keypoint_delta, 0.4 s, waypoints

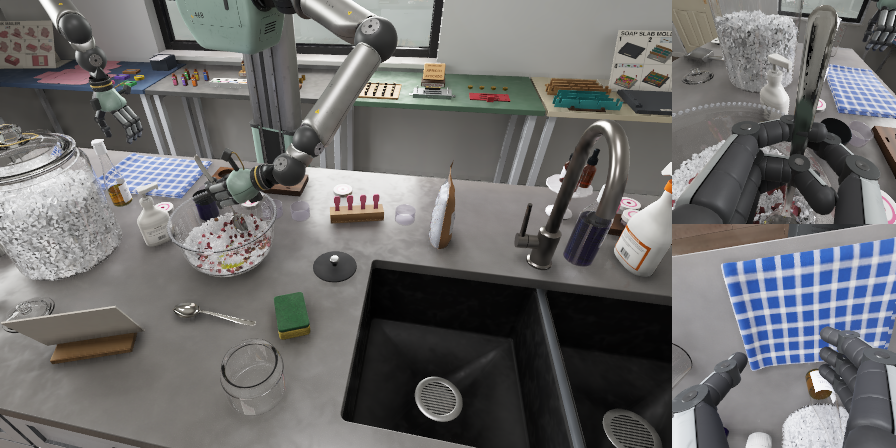R -706 540 1183, 0 100 0, 97 0 -26, 78, tips 0 -50 145, 23 46 147, 0 46 147, -23 47 147. L -335 545 826, -92 37 14, 15 0 99, 0, tips 0 26 141, 23 24 116, 0 22 80, -23 26 109. Base. Camera 1597, -2 62 79, 100 3 0

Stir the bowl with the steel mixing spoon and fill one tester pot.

R499500499496501502505501500t500500500i500500500m500500500r500500500 L470506451496478513494478514t500498498i500504491m500497512r500505491 B500500500
